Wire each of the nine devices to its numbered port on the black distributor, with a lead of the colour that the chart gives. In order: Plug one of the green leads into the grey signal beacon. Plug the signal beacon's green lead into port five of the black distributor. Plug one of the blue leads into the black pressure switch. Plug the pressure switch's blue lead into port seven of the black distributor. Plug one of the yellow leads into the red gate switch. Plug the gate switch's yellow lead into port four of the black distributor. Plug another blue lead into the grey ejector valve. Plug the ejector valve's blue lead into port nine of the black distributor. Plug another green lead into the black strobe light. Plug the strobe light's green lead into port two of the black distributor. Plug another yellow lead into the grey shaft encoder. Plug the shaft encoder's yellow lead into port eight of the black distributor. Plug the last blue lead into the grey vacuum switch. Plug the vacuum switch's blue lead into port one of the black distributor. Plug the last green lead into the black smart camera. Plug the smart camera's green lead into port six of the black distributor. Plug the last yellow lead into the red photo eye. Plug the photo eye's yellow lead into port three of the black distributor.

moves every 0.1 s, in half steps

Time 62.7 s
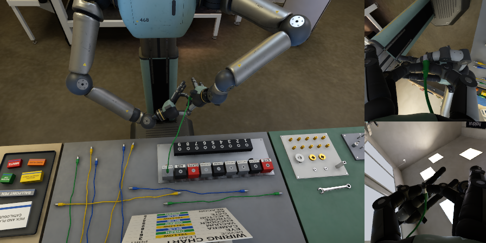C556 R523706425587469537454473585006t500485628i523585642m500509630r477585642e407668411 L521704424463576553466542416007t500514629i523410639m500490631r477409638e602608422

Rt500504498m500492496 Li500505503r500506504
Rt500499500m500499500 Li500505503r500506504
Rm500501500
Rt500499500 Li500504502m500527479r500501501
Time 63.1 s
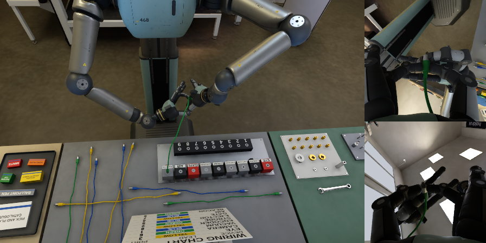C556 R523706425587469537454473585009t500484628i523585642m500510631r477585642e407668411 L522704424463576553466542416007t500514629i523415642m500490631r477415642e602608422

Rm500501500
Rt500497500m500503500
Rt500493500i500506496m500509500r500506496 Li500503501r500497498
Rt500491501i500509494m500512500r500509494
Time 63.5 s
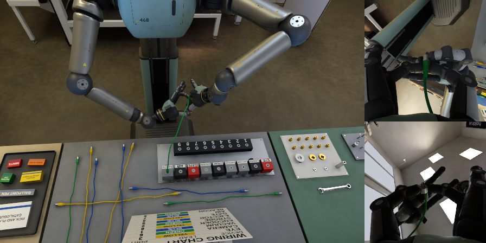C556 R523706425587469537454473585017t500480628i523587641m500515631r477587641e407669411 L521704424462576553466542416007t500514629i523418644m500490631r477414642e602608422

Ri500513491m500508500r500513491 Li500503501
Rt500498501i500512491r500512491 Li500503501
Rt500501500
R496502501t500503500i500505495m500499500r500505495
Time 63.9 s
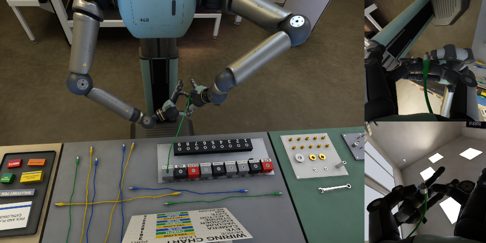C556 R523706425587469537454473585027t500476629i523600632m500521631r477600632e407669411 L521704424463576553466542416007t500514629i523422645m500490631r477414642e602608422

R484514499i500503497r500503497
R471526496i500503498r500503497
R455530489i500503498r500503498
R443532481i500504496
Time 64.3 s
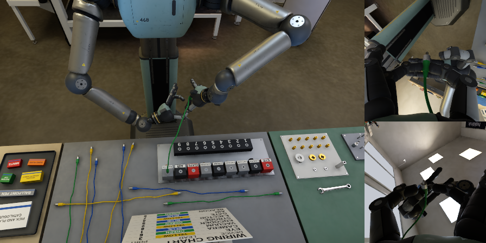C556 R516712423587469537454473585024t500478629i523602630m500520631r477600631e405671414 L521704424463576553466542416007t500514629i523422645m500490631r477414642e602608422

R438532478i500502498r500504497
R441530481r500502498
R463518489i500503497
R487504498
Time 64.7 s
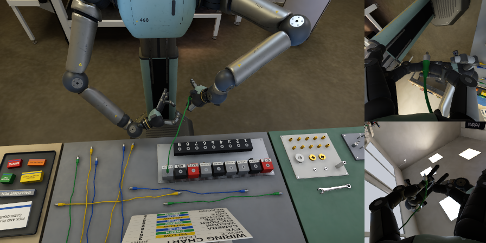C556 R506717419587469537454473585024t500478629i523601631m500520631r477601631e400673418 L521704424463576553466542416007t500514629i523422645m500490631r477414642e602608422

Rr500502498
hold
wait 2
R496498503
hold
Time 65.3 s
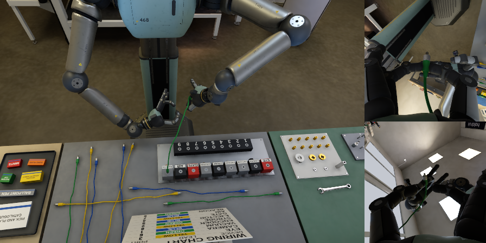C556 R506717419587469537454473585024t500478629i523601631m500520631r477600631e400673418 L521704424463576553466542416007t500514629i523422645m500490631r477414642e602608422

R496498503
hold
hold
hold
R479502498496510511500t500498500m500502500e480474482 L529524494491504504500
